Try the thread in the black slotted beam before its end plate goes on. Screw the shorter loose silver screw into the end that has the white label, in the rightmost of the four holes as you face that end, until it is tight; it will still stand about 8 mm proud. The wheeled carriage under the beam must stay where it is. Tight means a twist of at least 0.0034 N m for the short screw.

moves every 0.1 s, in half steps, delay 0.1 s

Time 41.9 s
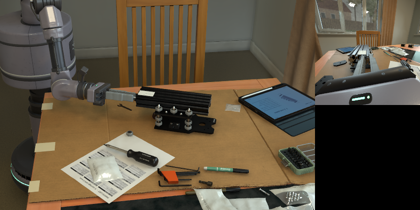C530 R482678575597501475477467409017e403606625

R500500500386498526500
R500500500386498526500
R500500500384500526500
R500500500384500526500
R500500500386500526500
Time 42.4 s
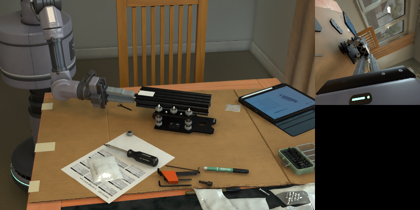C530 R482678575597500475497401489017e403606625

R500500500386500526500
R500500500392500524500
R500500500406498522500
R500500500434500517494
R500500500470500507500
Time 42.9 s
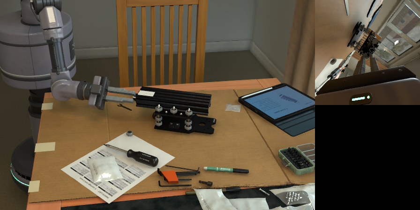C530 R482678575597500476519436575017e403606625

hold
R500500500500500500497
hold
hold
R500500500518500496500
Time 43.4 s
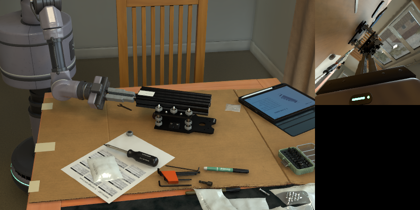C530 R482678575597500476520443579009e403606625

R500500500552500489497
R500500500582500481500
R500500500602500476500
R500500500612500474500
R500500500614500474500
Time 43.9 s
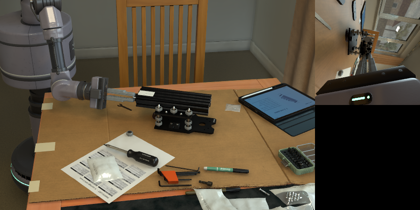C530 R482678575597500476507404526008e403606625

R500500500614500474500
R500498500616502474500
R500498500616502474500
R500500500614500474500
R500500500614500472500
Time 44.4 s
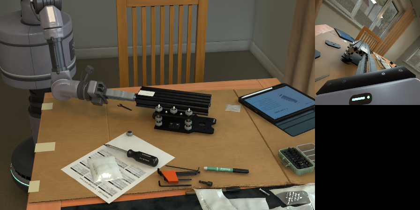C530 R482678575597501476482433428008e403606625

R500498500616502472500
R500498500616502474500
R500500500614500474500
R500500500614500474500
R500500500616502474500
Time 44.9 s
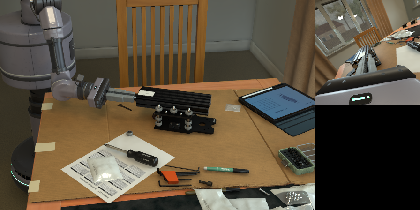C530 R482678575597500476479548415008e403606625

R500498500616502474500
R500498500614500474500
R500500498614500474500
R500500498614502474500
R500500500608502476500
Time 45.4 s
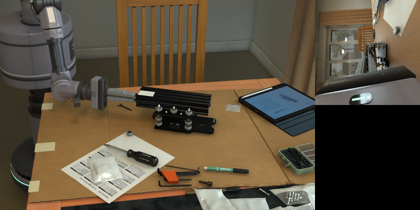C530 R482678575597500476498600493008e403606625

R500500500594500480500
R500500500566500485500
R500500500532500493500
hold
hold
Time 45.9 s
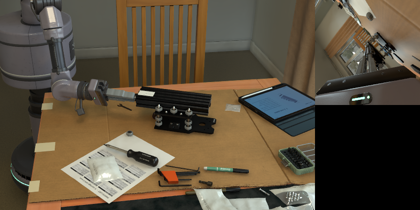C530 R482678575597500476513584552008e403606625

R500500500498500500508
hold
hold
hold
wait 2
R500500500494500502500
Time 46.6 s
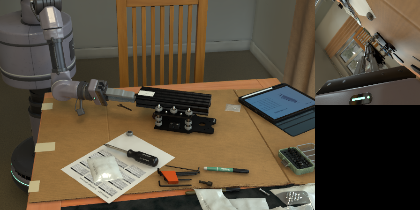C530 R482678575597500476513585551016e403606625

R500500500466500507500
R500500500434500515500
R500500500408500520500
R500500500392500524500
R500500500386500526500
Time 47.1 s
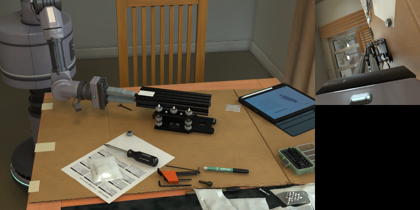C530 R482678575597500476497599488016e403606625

R500500500384500526500
R500500500384500526500
R500500500384500526500
R500500500386500526500
R500500500386500526500
